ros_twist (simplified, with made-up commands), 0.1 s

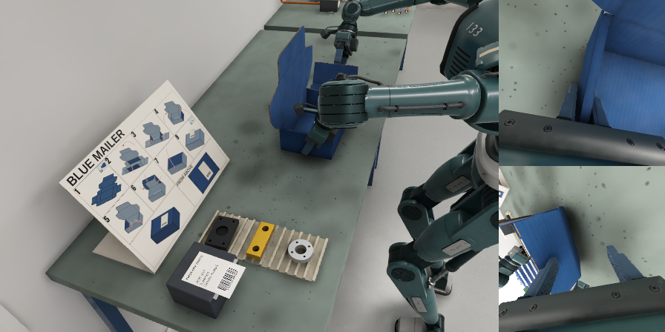R 473 -236 86, 0 69 -73, -2 -73 -69, 78. L 473 122 24, 44 -2 -90, -1 -100 2, 16. Base. Camera 195 972 773, 37 -65 -67, -91 -40 -11

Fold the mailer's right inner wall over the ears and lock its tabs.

right_twist: {linear: {x: 0.002, y: 0.168, z: 0.015}, angular: {x: 0.42, y: 0.01, z: 0.00}}
right_gripper: {position: 0.083}
left_twist: {linear: {x: 0.000, y: 0.000, z: 0.000}, angular: {x: 0.00, y: 0.00, z: 0.00}}
left_gripper: {position: 0.016}
cmd_vel: {linear: {x: 0.000, y: 0.000}, angular: {z: 0.00}}
